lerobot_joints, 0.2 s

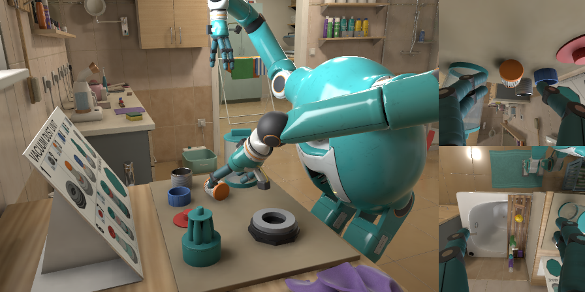R joints 37 134 23 108 -37 103 129, 319 -302 336, 0 0 -100, 0 100 0, 126, tips 0 -75 146, 12 74 147, -12 74 147. L joints 110 85 -92 116 -52 35 44, 487 115 82, 13 -70 -70, 98 17 1, 75, tips 0 47 146, 12 -45 147, -12 -46 147. Torso joints 402. Base. Camera 814 835 417, -37 -88 -30, -92 40 -3
{"right_j1.pos": 37.1, "right_j2.pos": 134.4, "right_j3.pos": 22.5, "right_j4.pos": 107.6, "right_j5.pos": -36.9, "right_j6.pos": 103.5, "right_j7.pos": 129.5, "right_grip.pos": 100, "right_thumb_x.pos": 0.0, "right_thumb_y.pos": -74.9, "right_thumb_z.pos": 145.6, "right_index_x.pos": 11.5, "right_index_y.pos": 73.6, "right_index_z.pos": 146.7, "right_middle_x.pos": -11.5, "right_middle_y.pos": 73.6, "right_middle_z.pos": 146.7, "left_j1.pos": 110.2, "left_j2.pos": 84.6, "left_j3.pos": -92.0, "left_j4.pos": 116.1, "left_j5.pos": -51.9, "left_j6.pos": 35.2, "left_j7.pos": 43.8, "left_grip.pos": 60, "left_thumb_x.pos": 0.0, "left_thumb_y.pos": 46.8, "left_thumb_z.pos": 145.5, "left_index_x.pos": 11.5, "left_index_y.pos": -45.5, "left_index_z.pos": 146.6, "left_middle_x.pos": -11.5, "left_middle_y.pos": -45.5, "left_middle_z.pos": 146.5, "t1.pos": 402.1, "forward.pos": 0.0, "left.pos": 0.0, "turn_left.pos": 0.0}

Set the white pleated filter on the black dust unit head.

{"right_j1.pos": 37.1, "right_j2.pos": 134.4, "right_j3.pos": 22.5, "right_j4.pos": 107.6, "right_j5.pos": -37.0, "right_j6.pos": 103.5, "right_j7.pos": 129.4, "right_grip.pos": 100, "right_thumb_x.pos": 0.0, "right_thumb_y.pos": -74.9, "right_thumb_z.pos": 145.6, "right_index_x.pos": 11.5, "right_index_y.pos": 73.6, "right_index_z.pos": 146.8, "right_middle_x.pos": -11.5, "right_middle_y.pos": 73.6, "right_middle_z.pos": 146.8, "left_j1.pos": 109.9, "left_j2.pos": 82.5, "left_j3.pos": -92.8, "left_j4.pos": 115.6, "left_j5.pos": -53.4, "left_j6.pos": 33.5, "left_j7.pos": 45.0, "left_grip.pos": 57, "left_thumb_x.pos": 0.0, "left_thumb_y.pos": 43.3, "left_thumb_z.pos": 145.5, "left_index_x.pos": 11.5, "left_index_y.pos": -43.0, "left_index_z.pos": 146.6, "left_middle_x.pos": -11.5, "left_middle_y.pos": -43.0, "left_middle_z.pos": 146.5, "t1.pos": 402.1, "forward.pos": -0.2, "left.pos": -0.1, "turn_left.pos": 0.0}
